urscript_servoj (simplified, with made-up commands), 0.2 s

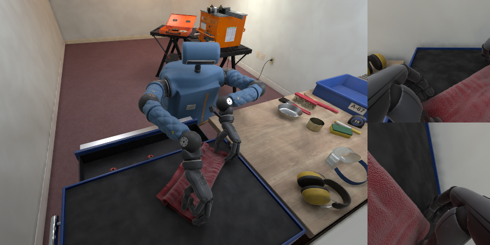R joints 127 28 -116 48 81 -50 -5, 828 -386 135, 23 -54 -81, 94 34 4, 40, tips 17 19 123, 26 75 125, 6 75 124, -13 40 67. L joints 117 -2 -88 75 55 -71 115, 668 -159 135, 24 -54 -81, -94 -33 -5, 40, tips 17 -18 123, 26 -75 125, 6 -75 125, -13 -40 67. Torso joints 185. Camera 1043 -533 715, -69 34 -64, 42 91 3
right: servoj([2.2107, 0.4935, -2.0275, 0.8300, 1.4214, -0.8810, -0.0881])
right: rq_move(149)
right: set_thumb([0.017, 0.019, 0.123])
right: set_index([0.026, 0.075, 0.125])
right: set_middle([0.006, 0.075, 0.124])
right: set_ring([-0.013, 0.040, 0.067])
left: servoj([2.0421, -0.0384, -1.5283, 1.3077, 0.9524, -1.2314, 2.0117])
left: rq_move(148)
left: set_thumb([0.017, -0.018, 0.123])
left: set_index([0.026, -0.075, 0.125])
left: set_middle([0.006, -0.075, 0.125])
left: set_ring([-0.013, -0.040, 0.067])
set_torso([0.185])

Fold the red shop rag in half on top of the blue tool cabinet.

right: servoj([2.2096, 0.4929, -2.0265, 0.8279, 1.4227, -0.8808, -0.0898])
right: rq_move(148)
right: set_thumb([0.017, 0.018, 0.124])
right: set_index([0.026, 0.075, 0.124])
right: set_middle([0.006, 0.076, 0.124])
right: set_ring([-0.013, 0.040, 0.068])
left: servoj([2.0419, -0.0366, -1.5282, 1.3111, 0.9522, -1.2322, 2.0129])
left: set_thumb([0.017, -0.019, 0.124])
